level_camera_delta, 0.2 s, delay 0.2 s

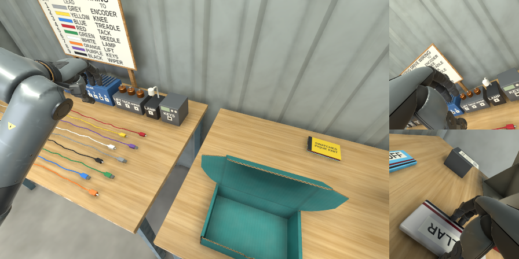R 749 602 166, 4 100 -1, 90 -4 -43, 67, tips 16 6 124, 27 89 125, 6 91 125, -16 83 121. L -286 291 435, 0 93 38, 0 38 -93, 42, tips 16 -18 123, 26 -76 125, 6 -76 125, -15 -76 121. Base. Head 0 46. Camera 627, 0 72 69, 100 0 0

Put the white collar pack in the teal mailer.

R500473499500500501485t501519499i499489500m500492500r500500500 L501500500500500500501t500500500i499500500r500500500 B500500500
